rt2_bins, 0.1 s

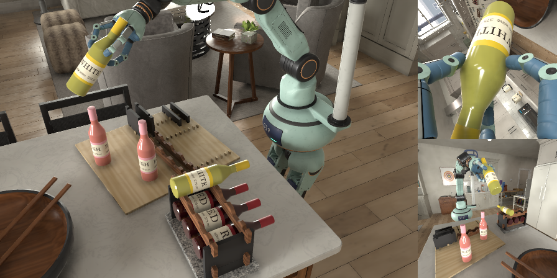R 769 122 510, 83 37 -41, -55 68 -49, 55, tips 0 -39 146, 29 18 145, -28 17 146. Base. Camera 928 1139 954, -34 -73 -60, -90 43 -2

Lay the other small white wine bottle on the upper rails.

0 123 147 128 127 127 129 184 128 128 128 129 128 129 127 127 128 128 128 128
